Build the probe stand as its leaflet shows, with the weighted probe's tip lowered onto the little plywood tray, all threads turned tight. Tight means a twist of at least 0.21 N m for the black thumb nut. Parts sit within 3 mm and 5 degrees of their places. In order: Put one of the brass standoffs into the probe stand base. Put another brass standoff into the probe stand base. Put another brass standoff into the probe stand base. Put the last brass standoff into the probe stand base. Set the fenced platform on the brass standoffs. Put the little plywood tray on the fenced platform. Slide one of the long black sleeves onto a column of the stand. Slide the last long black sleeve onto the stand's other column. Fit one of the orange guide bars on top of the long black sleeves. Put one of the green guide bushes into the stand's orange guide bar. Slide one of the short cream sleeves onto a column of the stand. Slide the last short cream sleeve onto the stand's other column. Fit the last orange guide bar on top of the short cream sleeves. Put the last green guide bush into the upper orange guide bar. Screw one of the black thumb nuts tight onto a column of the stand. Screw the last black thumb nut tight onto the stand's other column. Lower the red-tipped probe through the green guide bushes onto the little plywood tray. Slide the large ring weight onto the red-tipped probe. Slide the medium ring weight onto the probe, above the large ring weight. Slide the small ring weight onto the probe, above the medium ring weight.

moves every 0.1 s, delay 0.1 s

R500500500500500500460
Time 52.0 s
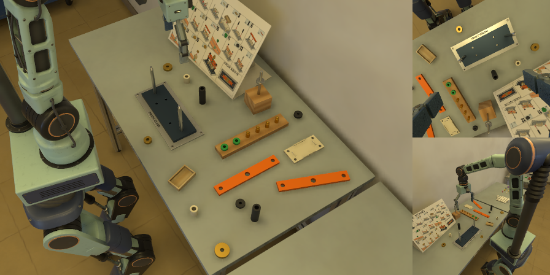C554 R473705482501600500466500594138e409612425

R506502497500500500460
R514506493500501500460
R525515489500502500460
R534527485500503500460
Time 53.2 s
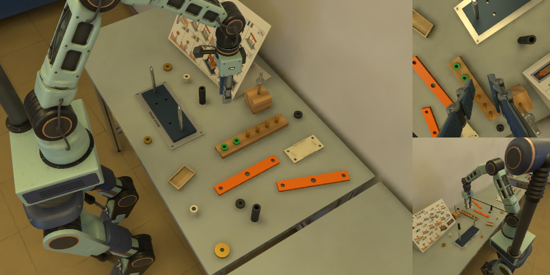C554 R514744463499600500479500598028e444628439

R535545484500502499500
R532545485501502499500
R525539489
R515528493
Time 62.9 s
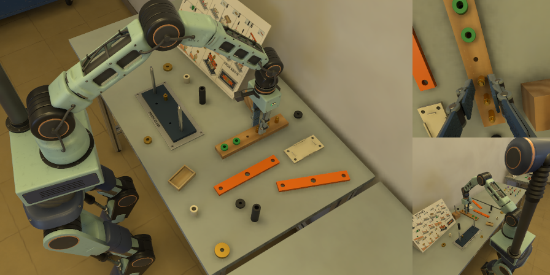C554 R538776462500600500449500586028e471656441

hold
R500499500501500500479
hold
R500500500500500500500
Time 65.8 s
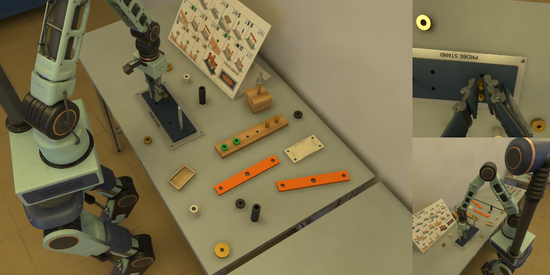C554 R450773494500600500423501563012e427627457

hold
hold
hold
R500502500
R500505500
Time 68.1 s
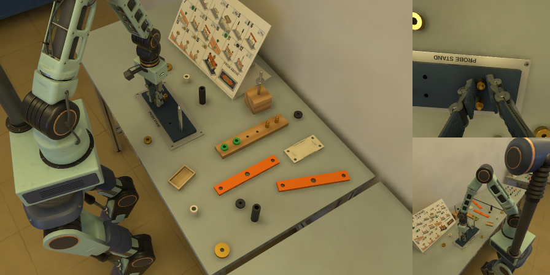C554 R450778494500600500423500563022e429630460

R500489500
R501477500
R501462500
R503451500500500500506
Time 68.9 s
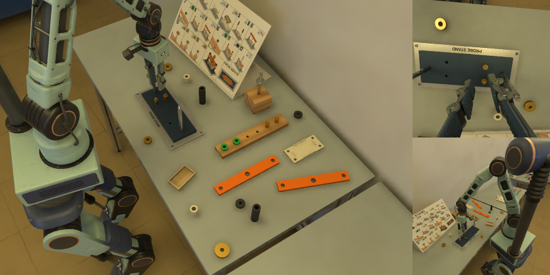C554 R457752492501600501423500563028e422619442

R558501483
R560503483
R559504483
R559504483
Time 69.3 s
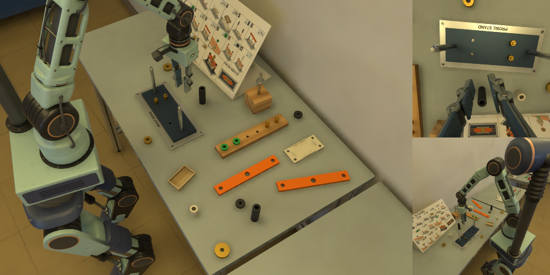C554 R482751485500600500423500563028e434624443

R558505483
R559507483
R559509483
R559510483
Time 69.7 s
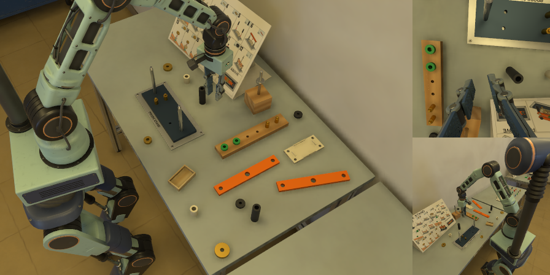C554 R505753479500600500423500563028e445630443

R557511484
R557513484501499499500
R554516484
R548518486500500499500
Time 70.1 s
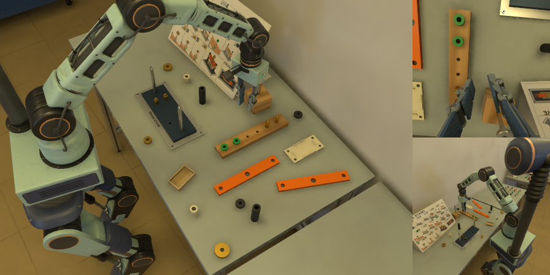C554 R533759471499600500422499563028e465648441

R536518490
R523516494
R510509498
hold
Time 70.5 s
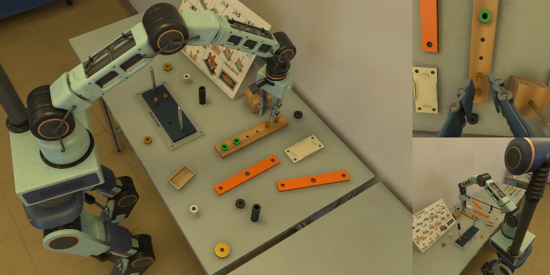C554 R547766467499600500422499563028e473659440

hold
hold
hold
R500511500
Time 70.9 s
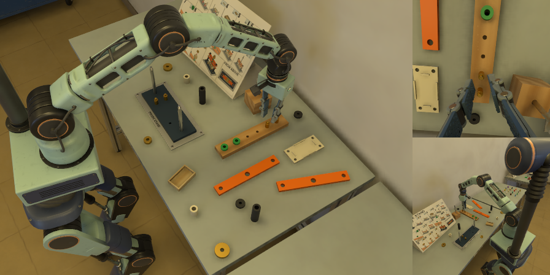C554 R547766467500600500422500563028e472658440

R500522501
R499527501
R500523500
R500513500
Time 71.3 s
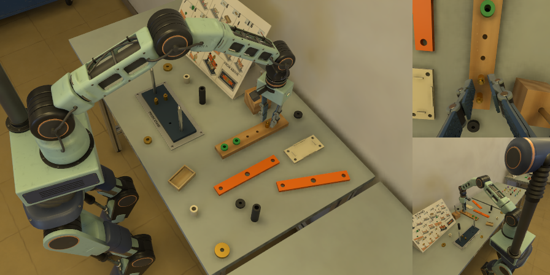C554 R547774467500600500422500563028e474662441

R500504500
hold
R500500500500500500479
hold
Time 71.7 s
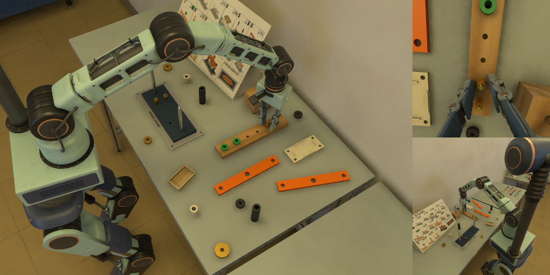C554 R547777467500600500422500563028e475664441

hold
hold
hold
hold
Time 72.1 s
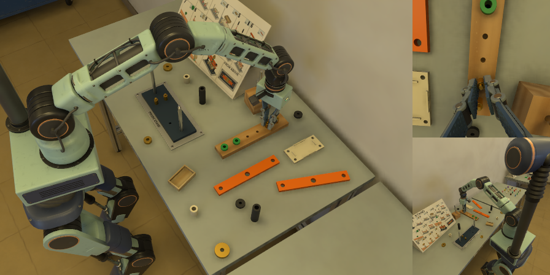C554 R547777467500600500422500563013e475664441

hold
hold
R498490500
R494480501
R481479503
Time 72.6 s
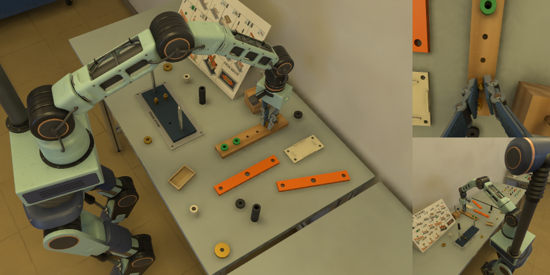C554 R546775467500600500422500563012e473661441

R465485505
R451489507
R442490508
R439492508
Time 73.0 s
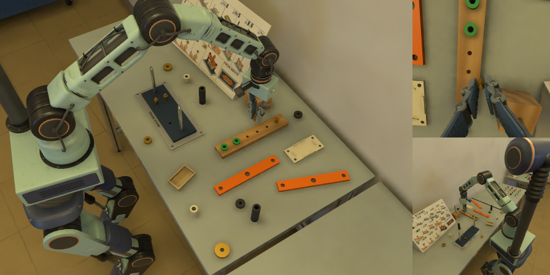C554 R530769469501600500422501563012e462644442

R438494508
R438497508
R437500508
R439502508
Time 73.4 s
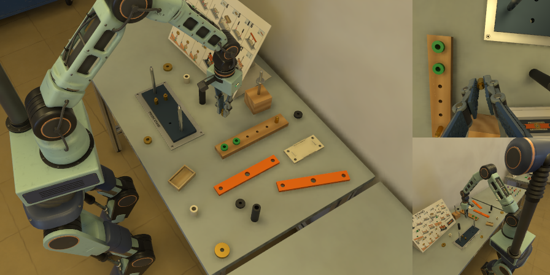C554 R502767473501600500422501563012e447632443

R440504509
R445505508
R453508506
R471513503
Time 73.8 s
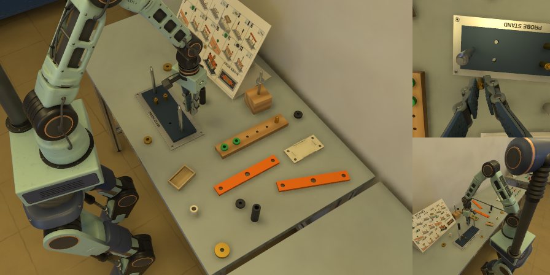C554 R477769476501600500422501563012e437626445

R487516502
R497511501
R499504500
hold
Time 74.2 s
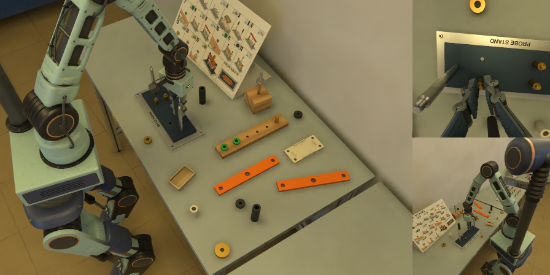C554 R472774477500600500422500563012e438628448

hold
hold
R501502500
R501504500
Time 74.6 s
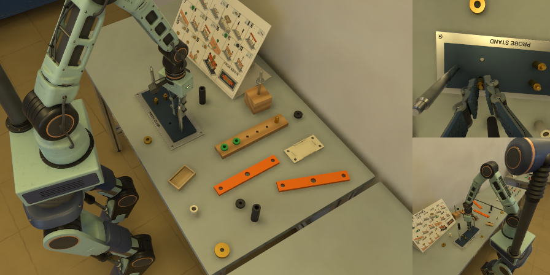C554 R471774477500600500422500563012e439628448

R501506499
R501506499
R500506500
R500505500
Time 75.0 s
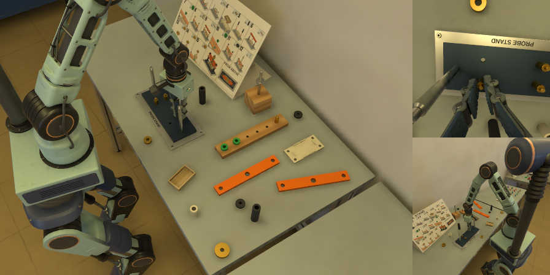C554 R472777476500600500422500563012e440630449

R500505500
R500505500
hold
R500500500
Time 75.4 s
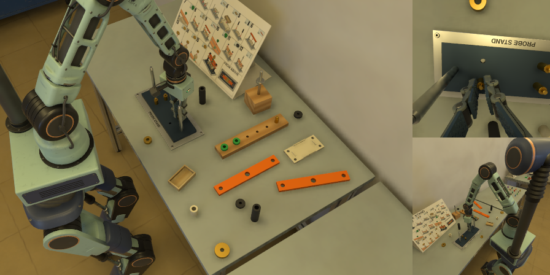C554 R472778476500600500422500563012e441630450

hold
hold
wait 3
R500500500500500500510
R500500500500500500509
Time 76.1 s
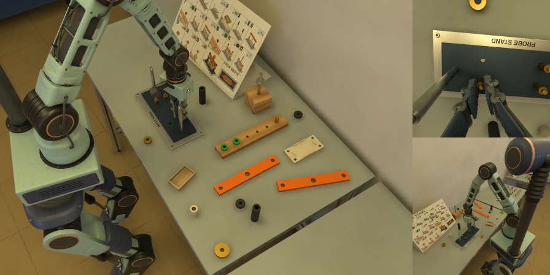C554 R472778476500600500422500563012e441630450

hold
hold
R500499500
R500490500
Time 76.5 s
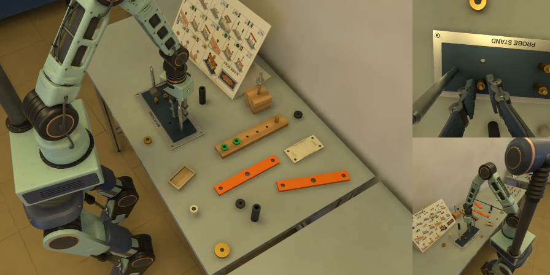C554 R472778476500600500422500563022e441630450

R501479500500500500506
R507473500
R516475499500501500500
R534480498500504500500
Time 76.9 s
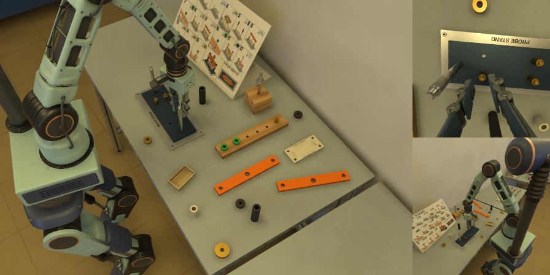C554 R475768476500600501423500563028e436626444

R550485497500506501500
R559489497500507501500
R562491497500509500500
R563493496500510499500
